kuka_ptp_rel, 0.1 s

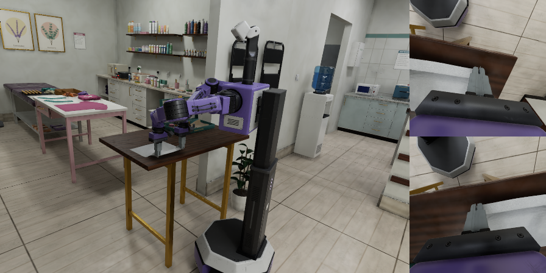R joints 97 -11 65 85 -58 -76 127, 370 141 42, 0 1 -100, 25 97 1, 2. L joints 90 75 70 119 -75 -86 55, 416 317 42, 0 0 -100, 25 97 0, 2. Torso joints 772. Base. Camera -396 1362 579, 43 -85 -31, -88 -47 7

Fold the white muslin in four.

R: PTP_REL {A1 1.32, A2 0.99, A3 0.84, A4 0.32, A5 1.55, A6 -1.18, A7 -0.57}
R: GRIP(0.0)
L: PTP_REL {A1 1.37, A2 -1.04, A3 0.73, A4 -0.82, A5 2.35, A6 -1.90, A7 0.62}
L: GRIP(0.0)
